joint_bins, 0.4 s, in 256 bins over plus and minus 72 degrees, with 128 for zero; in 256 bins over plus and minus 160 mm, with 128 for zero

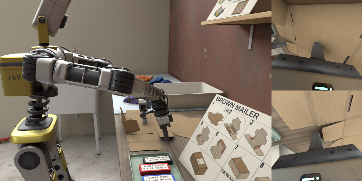R joints 82 23 -107 71 77 -62 62, 563 -134 23, 23 -3 -97, 13 99 0, 0. L joints 74 31 -100 68 117 -52 7, 516 95 16, -3 -54 -84, 24 81 -53, 0. Torso joints 476. Base. Camera 227 -1051 484, 20 95 -23, 98 -20 0

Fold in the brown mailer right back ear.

129 128 125 128 130 130 128 1 128 128 128 128 128 128 128 0 126 128 128 128
